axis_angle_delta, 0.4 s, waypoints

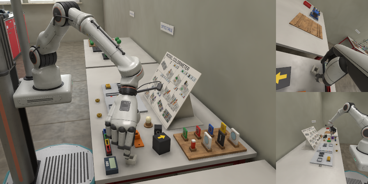R 408 -642 65, -2 2 -100, -40 -92 -1, 31, tips 21 30 177, 22 103 178, 9 61 106, -14 57 94, -30 56 84. Base. Camera 280 -1331 592, 21 89 -40, 97 -23 -1

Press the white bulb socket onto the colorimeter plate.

position: 0.1 -0.5 -0.7; rotation: -0.80 -0.54 0.27 1.2; gripper: 3.1; thumb: 0.0 0.0 0.0; index: 0.0 0.0 0.0; middle: 0.0 0.0 0.0; ring: 0.0 0.0 0.0; little: 0.0 0.0 0.0
base: 0.0 0.0 0.0
